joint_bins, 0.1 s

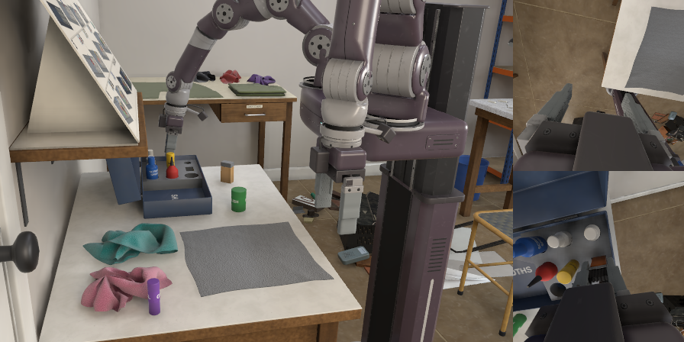R joints 38 48 43 56 12 26 -47, 455 -465 76, 16 0 -99, -3 -100 0, 31. L joints 43 21 9 141 0 8 -43, 237 355 222, 0 0 -100, 1 -100 0, 94. Torso joints 796. Base. Camera 554 1064 574, -23 -91 -35, -97 23 3

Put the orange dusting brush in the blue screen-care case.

128 130 128 127 128 127 128 77 128 128 128 128 128 128 128 255 128 128 128 128
